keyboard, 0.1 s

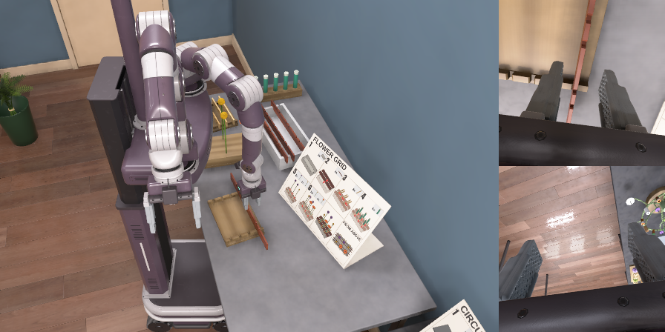R -174 868 641, 5 94 -35, 99 0 14, 94. L 7 1331 1077, 0 100 0, 93 0 37, 40. Base. Camera 1442, 0 72 69, 100 0 0

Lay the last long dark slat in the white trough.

-
